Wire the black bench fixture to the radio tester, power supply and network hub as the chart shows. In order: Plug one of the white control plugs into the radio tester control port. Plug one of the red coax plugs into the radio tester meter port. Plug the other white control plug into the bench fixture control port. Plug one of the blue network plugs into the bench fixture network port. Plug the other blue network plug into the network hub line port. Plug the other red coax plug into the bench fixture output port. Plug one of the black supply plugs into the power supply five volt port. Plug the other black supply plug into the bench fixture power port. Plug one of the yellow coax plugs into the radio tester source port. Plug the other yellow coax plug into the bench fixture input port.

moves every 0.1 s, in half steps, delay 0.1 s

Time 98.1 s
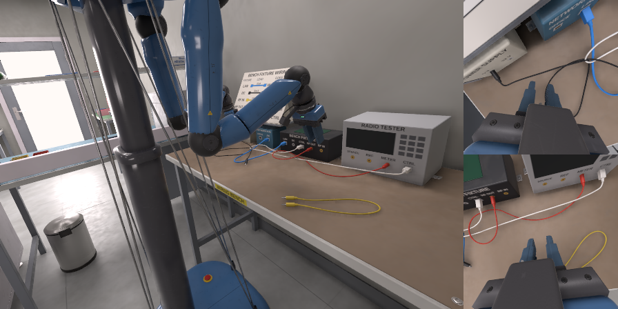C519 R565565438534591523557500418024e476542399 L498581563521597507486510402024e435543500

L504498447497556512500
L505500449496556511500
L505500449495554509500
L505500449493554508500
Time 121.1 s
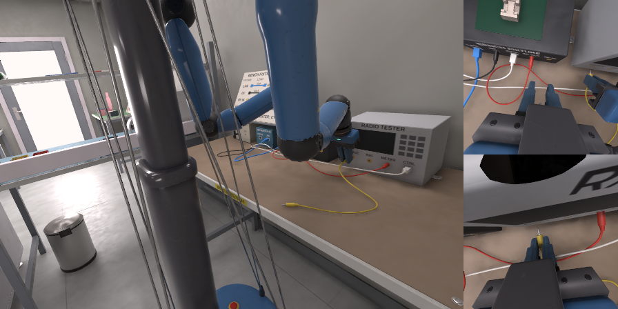C519 R598591450530593522559500419011e532542374 L568573475533591523556500417024e472543452

R513498509
R513498509
R514500511
R515500513501500497500
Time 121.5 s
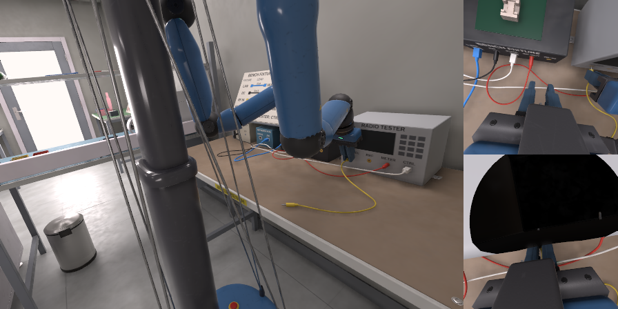C519 R601591451530593522559500419011e534541376 L568573475534591523556500417024e472543452

R518500514
R521498517
R524498518
R518498516
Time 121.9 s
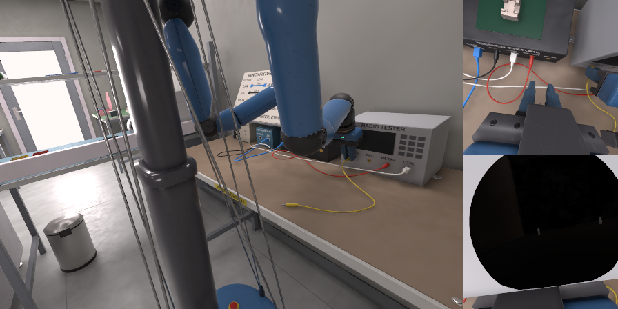C519 R603591453530593521559499419011e536541379 L567572474534591523556500417024e472543452

R518498514
R507500506
R497500499
R495500498
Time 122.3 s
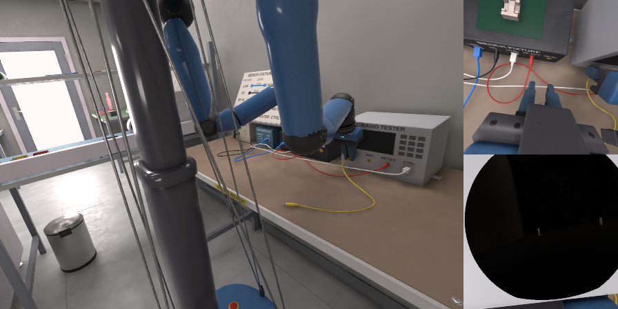C519 R603591453530593521559499419011e536541378 L567572474534591523556500417024e472543452

hold
hold
R497500499501500502513
hold
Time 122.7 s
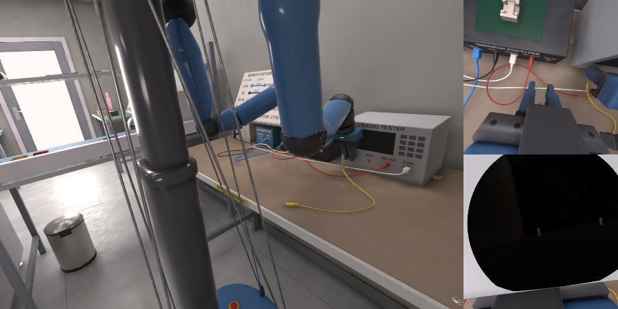C519 R603591453531593522559500419011e535541377 L568573475533591523556500417024e472543452

hold
hold
hold
hold
